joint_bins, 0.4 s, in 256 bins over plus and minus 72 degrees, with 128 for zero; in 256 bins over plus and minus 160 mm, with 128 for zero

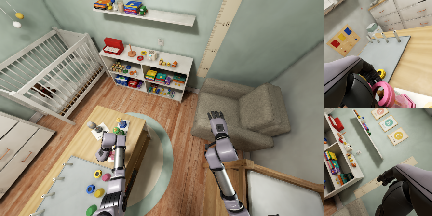R joints -25 12 128 -25 -43 16, 408 -369 1163, 42 -38 -82, 89 2 45, 96, tips 15 -12 123, 26 105 124, 5 106 125, -16 106 122, -40 102 103. L joints 9 -1 73 -31 -101 121, 390 364 951, 1 -2 -100, 52 -86 2, 47, tips 15 -12 124, 23 -74 125, 5 -74 125, -12 -42 56, -28 -39 51. Torso joints 784. Base. Camera 224 -12 1800, 48 -9 -87, -19 -98 0

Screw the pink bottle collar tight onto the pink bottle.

128 128 128 128 128 128 255 128 128 128 128 128 128 128 128 128 128 128 128 128 128 128 129 128 119 129 134 132 86 128 128 128 128 128 128 128 128 128 128 128 128 128 128 128 128 128 128 128
